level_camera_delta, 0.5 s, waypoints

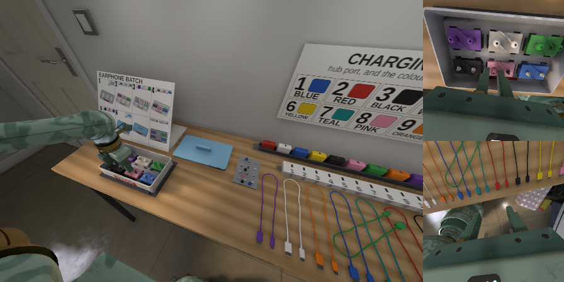R 476 325 -55, 1 100 1, 94 0 -34, 56. L -323 451 313, -1 100 1, 88 1 -48, 18. Base. Camera 1256, 0 70 71, 100 0 0

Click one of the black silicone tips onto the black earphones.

R500500500 L551460501500498499500
